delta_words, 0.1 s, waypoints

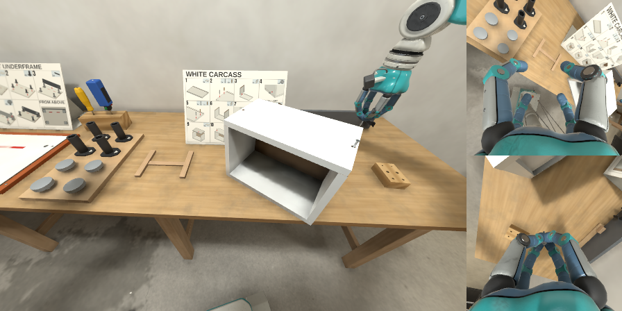R 380 216 408, 0 100 1, 32 -1 95, 0, tips 0 -5 122, 5 0 122, 0 8 122, -8 0 122. L -370 43 224, 9 82 57, 12 -57 81, 70, tips 0 41 123, 42 0 123, 0 -42 123, -41 0 123. Base. Head -15 42. Camera 429, 0 67 74, 100 0 0

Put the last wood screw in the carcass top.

R left 85 up 46 away 13 ccw 16t500506497i493500496m500491495r507500496 L right 0 cw 1 open 1t500500500i500500500m500500500r500500500 B500500500 E501500
